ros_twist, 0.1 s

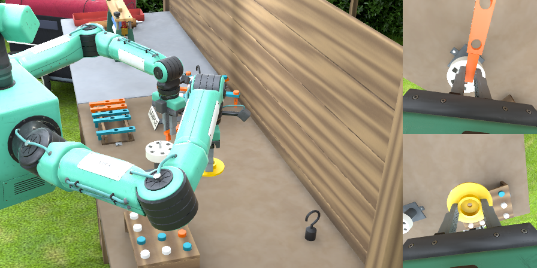R 439 -394 258, 1 0 -100, -50 -87 -1, 42. L 545 -45 162, 0 -1 -100, 18 -98 1, 17. Base. Camera -304 -1392 1038, 51 71 -49, 81 -58 1

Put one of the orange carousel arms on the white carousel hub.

right_twist: {linear: {x: 0.000, y: 0.000, z: 0.000}, angular: {x: 0.00, y: 0.00, z: 0.00}}
right_gripper: {position: 0.032}
left_twist: {linear: {x: 0.004, y: 0.000, z: -0.082}, angular: {x: 0.00, y: 0.00, z: 0.00}}
left_gripper: {position: 0.000}
cmd_vel: {linear: {x: 0.000, y: 0.000}, angular: {z: 0.00}}
